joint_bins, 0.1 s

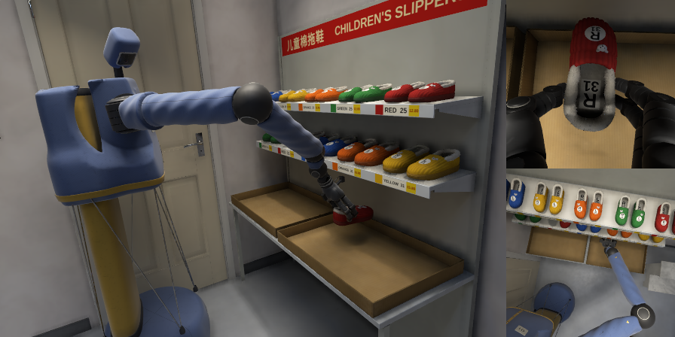R joints 95 51 -126 93 -34 -16 -146, 913 -419 141, 49 4 -87, 8 -100 0, 68, tips 0 -46 177, 15 45 178, -15 44 178. Torso joints 667. Base. Camera 171 -1548 729, 27 93 -26, 95 -31 -9

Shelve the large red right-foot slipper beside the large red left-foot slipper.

127 124 131 134 120 118 146 89 128 128 128 128 128 128 128 128 128 128 128 128 128
